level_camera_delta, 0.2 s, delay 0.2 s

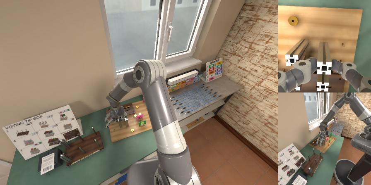R -169 815 499, 0 100 0, -94 0 -34, 17, tips 0 -22 175, 30 110 168, 0 18 176, -30 110 168. Base. Camera 963, 0 70 71, 100 0 0

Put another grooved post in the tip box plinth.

R500489500500500500485t500521491i500488507m500468484r500487507 B500500500
